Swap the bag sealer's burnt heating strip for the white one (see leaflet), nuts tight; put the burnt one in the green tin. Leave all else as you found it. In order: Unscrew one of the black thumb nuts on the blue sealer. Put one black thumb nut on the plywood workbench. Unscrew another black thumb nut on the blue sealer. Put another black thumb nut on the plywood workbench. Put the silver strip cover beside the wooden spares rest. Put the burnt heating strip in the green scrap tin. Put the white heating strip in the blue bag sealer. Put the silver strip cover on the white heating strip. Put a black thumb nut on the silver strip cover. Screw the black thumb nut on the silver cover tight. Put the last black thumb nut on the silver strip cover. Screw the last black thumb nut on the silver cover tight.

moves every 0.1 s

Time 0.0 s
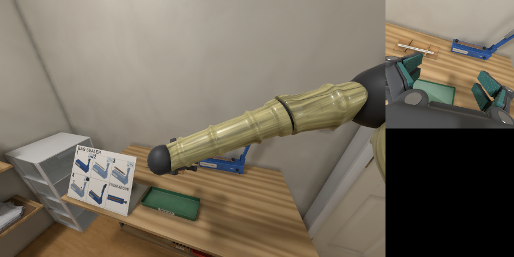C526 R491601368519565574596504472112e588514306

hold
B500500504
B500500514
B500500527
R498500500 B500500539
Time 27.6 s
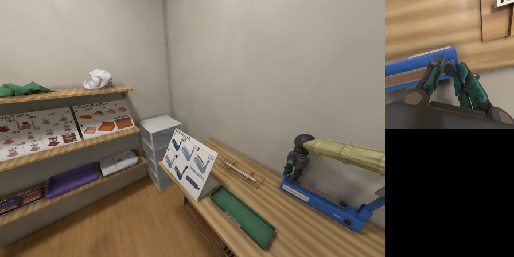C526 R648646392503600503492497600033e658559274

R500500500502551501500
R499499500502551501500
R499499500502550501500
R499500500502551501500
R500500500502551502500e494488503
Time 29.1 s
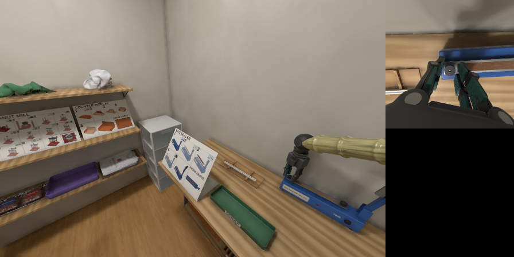C526 R649646392504600503526502404033e648541279

R499500500502537501500
R500499500501517501500
R500499500499489500500
R499499500498463499500
R499499500498450498493
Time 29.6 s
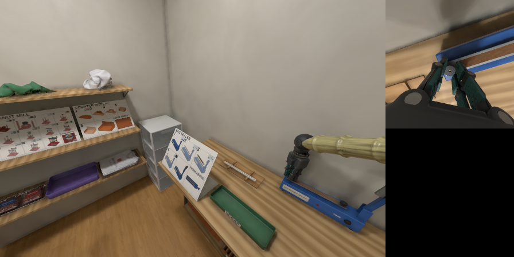C526 R648646392504600503518502402021e648541280

R499499500498448498504
R499499500498448499500
R499499500498448499500
R499499500498448498500
R499499500497449498500
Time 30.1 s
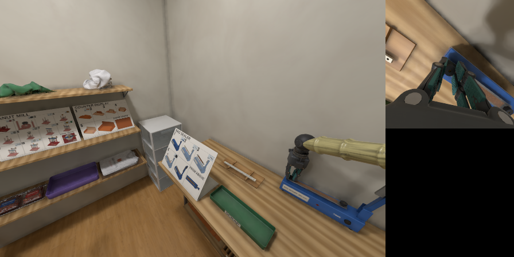C526 R648646392504600504593498463021e653548277

R499499500497449498500
R499499500498448498500
R499499500498448498500
R499499500498448498500
R499499500498448498500
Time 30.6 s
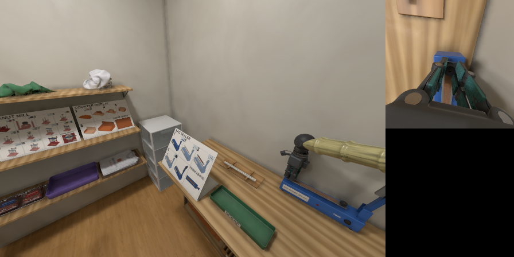C526 R648646392504600503582495557021e656554275

R499499500498449499500
R499499500498449499500
R499499500498449498500
R499499500497450498500
R499499500497451498500
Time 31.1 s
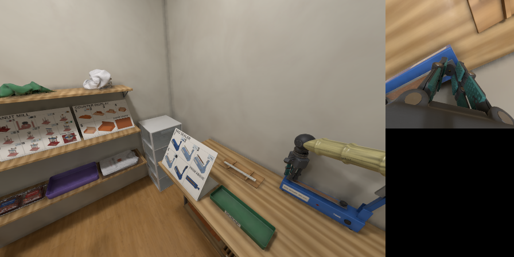C526 R648646392504600504498497600021e658559274

R499499500498451499500
R499499500498451499500
R499499500497451498500
R499499500497450498500
R499499500498450498500e503511500
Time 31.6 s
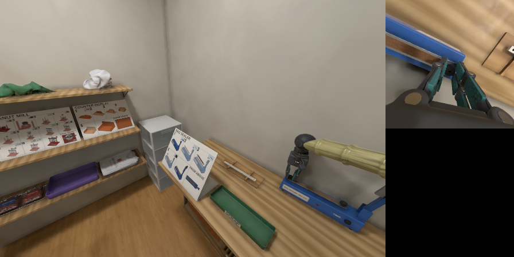C526 R649646391503600503418501557021e660563273

R499499500498459498500e504515498
R499499500499478499500
hold
hold
R499499500501521500512
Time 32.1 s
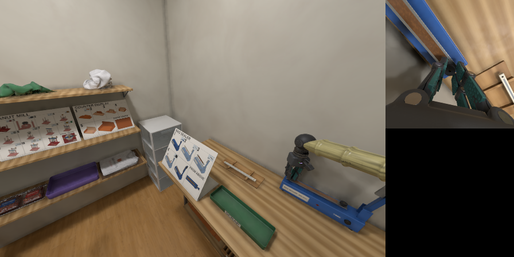C526 R649646392503600503402503522021e661567273

R499499500501542501500
R499499500502549501500
R500500500502550501500
R500500500502549501500
R499499500502549501500
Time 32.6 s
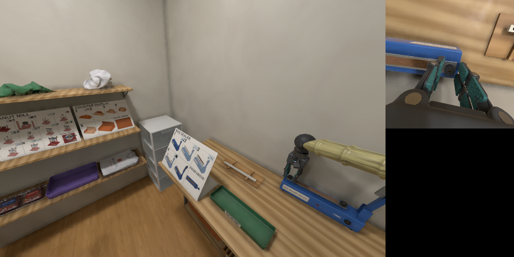C526 R649646392504600503455499589033e660564273

R499499500502549502500
R499500500502549502500
R500500500502549501500
R500499500502549501500
R499499500502550501500
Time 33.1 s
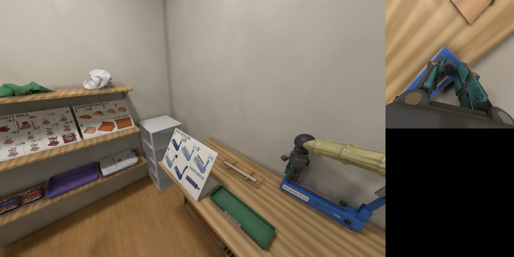C526 R648646392504600503546495589033e659560274

R499500500502549501500
R500500500502549502500
R500499500502549502500
R500499500502549501500
R499499500502549501500
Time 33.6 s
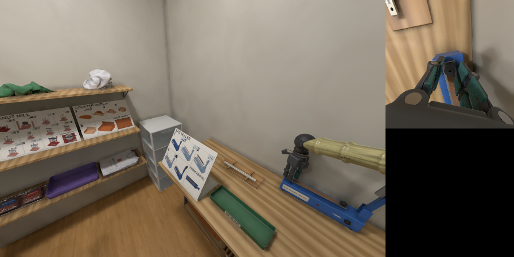C526 R648646392504600503599496514033e657556275

R499500500502549501500
R500499500502549501500
R500499500502549501500
R499500500502546501484
R499500500501531501500
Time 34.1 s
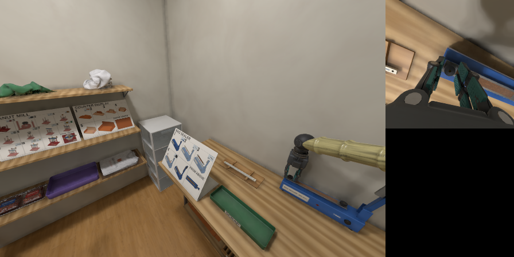C526 R648646392504600503571499429029e655551276

hold
R499499500500484500493
R499499500499461499500
R499499500498451499500
R499499500498450499500
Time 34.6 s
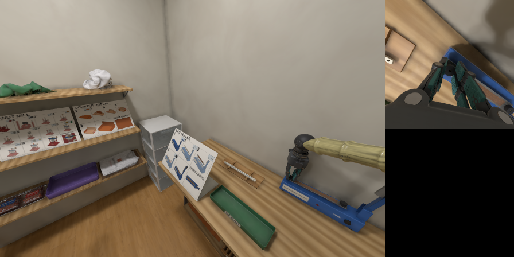C526 R648646392503600503592498460021e656553275

R499499500498450498500
R499499500498450498500
R499499500498450498500
R499499500498449498500
R499499500498450498500
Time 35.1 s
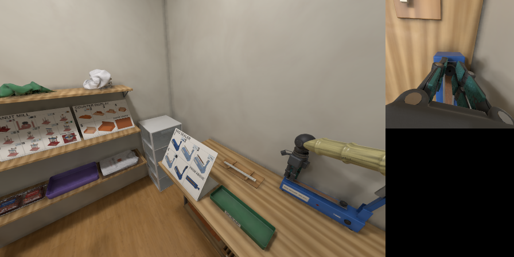C526 R648646392503600503585495552021e658558274

R499499500498450498500
R499499500498450498500
R499499500498450498500
R499499500498450498500
R499499500498450499500
